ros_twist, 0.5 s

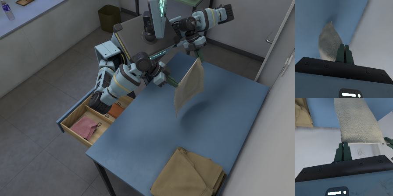R 516 -111 1136, 46 58 -67, -79 62 0, 3. L 444 129 1114, 57 10 -81, 74 35 57, 3. Base. Camera 1080 -635 1962, -53 34 -77, 56 83 -3

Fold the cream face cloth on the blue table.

right_twist: {linear: {x: 0.000, y: 0.000, z: 0.000}, angular: {x: 0.00, y: 0.00, z: 0.00}}
right_gripper: {position: 0.002}
left_twist: {linear: {x: 0.000, y: 0.000, z: 0.000}, angular: {x: 0.00, y: 0.00, z: 0.00}}
left_gripper: {position: 0.002}
cmd_vel: {linear: {x: 0.000, y: 0.000}, angular: {z: 0.000}}
